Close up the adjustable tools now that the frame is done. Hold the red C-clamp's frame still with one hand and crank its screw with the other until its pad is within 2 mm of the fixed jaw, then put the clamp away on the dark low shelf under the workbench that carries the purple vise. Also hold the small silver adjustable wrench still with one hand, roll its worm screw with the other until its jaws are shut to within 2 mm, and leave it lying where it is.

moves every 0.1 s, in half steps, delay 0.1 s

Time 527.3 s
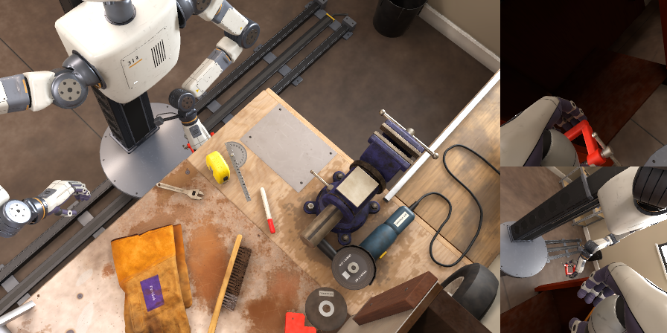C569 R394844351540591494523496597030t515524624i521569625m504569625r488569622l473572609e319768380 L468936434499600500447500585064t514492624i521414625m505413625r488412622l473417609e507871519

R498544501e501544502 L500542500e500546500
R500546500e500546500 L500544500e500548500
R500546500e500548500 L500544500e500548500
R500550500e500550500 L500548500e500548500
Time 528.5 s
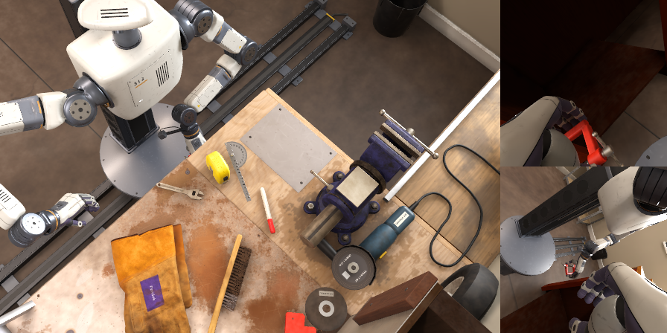C569 R394870351541591494523496597030t515524624i521569625m504569625r488569622l473572609e319795380 L468963434499600500447500585064t516492624i521414625m504413625r488412622l473417609e507897519

R500548500e500548500 L500546500e500548500
R500548500e500548500 L500546500e500548500
R500546500e499548503 L500544500e500548500
R498546501e500548500 L500544500e500548500
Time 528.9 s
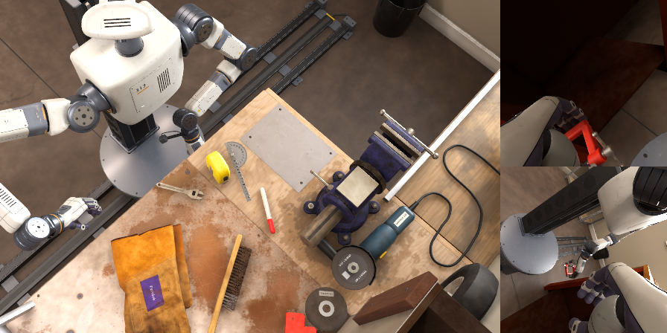C569 R394880351541591494523496597030t515524624i521569625m504569625r488569622l473572609e319804380 L468972434499600500447500585064t516492624i521414625m504413625r488412622l473417609e507907519

R500546500e500546500 L500544500e500546500
R500548500e500546500 L498546501t502449484e500546500
R500544500e500546500 L498542501e500546500
R500546500e500546500 L500544500e500546500
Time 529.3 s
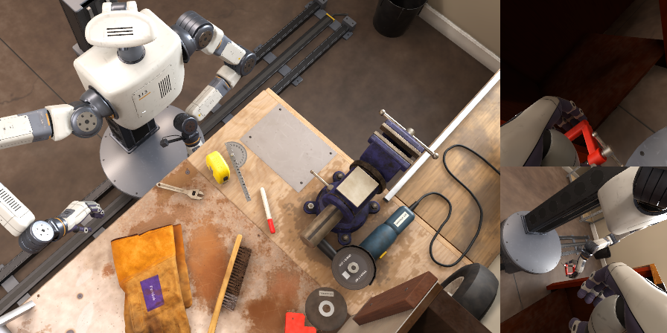C569 R394889351541591494523496597030t515524624i521569625m504569625r488569622l473572609e319813380 L468981434499600500447500585064t516492624i521414625m504413625r488412622l473417609e507916519

R500544500e500546500 L500542500e500546500
R500546500e500546500 L500544500e500546500
R500544500e500544500 L500542500e500546500
R498546501e500546500 L500544500e500546500
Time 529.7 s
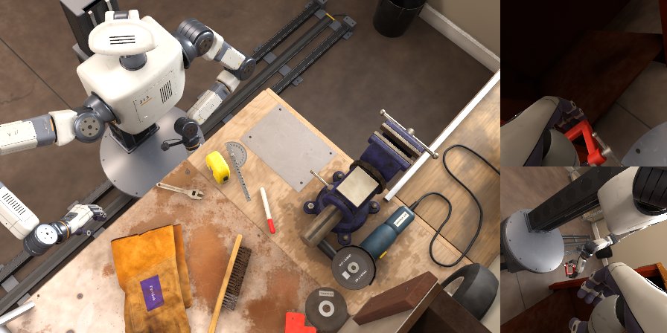C569 R394897351541591494523496597030t515524624i521569625m504569625r488569622l473572609e319822380 L468990434499600500447500585064t515492624i521414625m504413625r488412622l473417609e507924519

R500546500e500546500 L500542500e502546499
R500546500e500546500 L500544500e502546499
R500544500e500546500 L500542500e502546499
R500540500e499544503 L500538500e502546499
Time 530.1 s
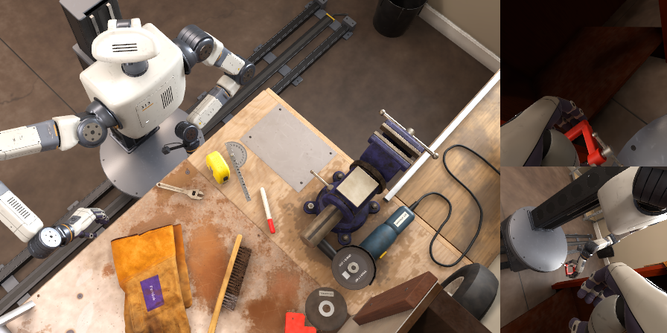C569 R394906351541591494523496597030t515524624i521569625m504569625r488569622l473572609e319831380 L468998434499600500447500585064t515492624i521414625m504413625r488412622l473417609e507933519

R500532500e500540504 L500530500e503542501
R500524500e500530504 L500522500e503532501
R500516500e499518503 L502512499e500520500
L502506499
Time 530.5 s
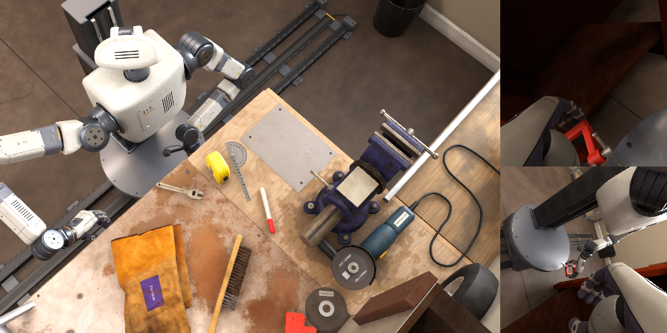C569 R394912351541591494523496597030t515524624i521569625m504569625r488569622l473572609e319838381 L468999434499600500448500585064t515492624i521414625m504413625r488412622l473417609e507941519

hold
hold
hold
L503504461500492500500
L511510421500484500500
